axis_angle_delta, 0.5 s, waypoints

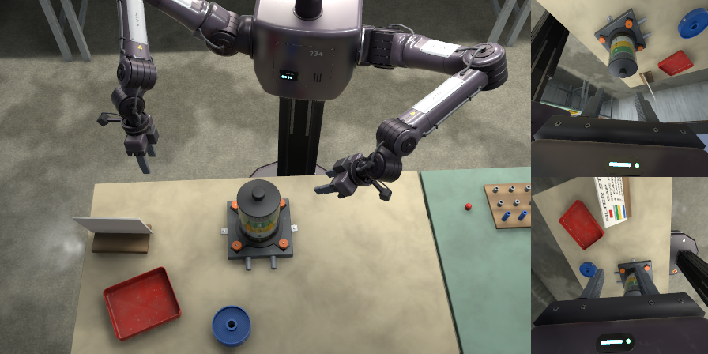R 430 -387 403, 16 11 -98, -99 -3 -17, 54. L 447 91 418, -22 -59 -77, 91 -42 6, 53. Base. Camera 1233 34 1643, -54 -7 -84, -12 99 0

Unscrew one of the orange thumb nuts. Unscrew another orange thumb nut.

right position: -2.5 3.7 -4.0; rotation: -0.01 -0.28 0.96 48.3; gripper: 5.0
left position: -2.4 2.7 -4.0; rotation: -0.39 -0.74 -0.55 49.4; gripper: 5.0
